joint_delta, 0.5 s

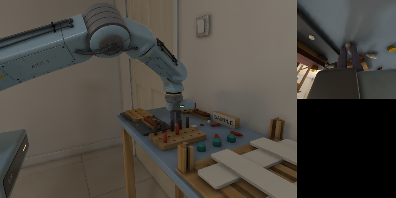R joints 17 69 47 69 -72 74 -63, 704 52 14, 0 -1 -100, 97 -24 0, 10. Torso joints 500. Base. Camera 342 -554 278, 38 90 -23, 92 -40 -4

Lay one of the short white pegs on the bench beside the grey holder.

R500499500500500500500515 B500500500
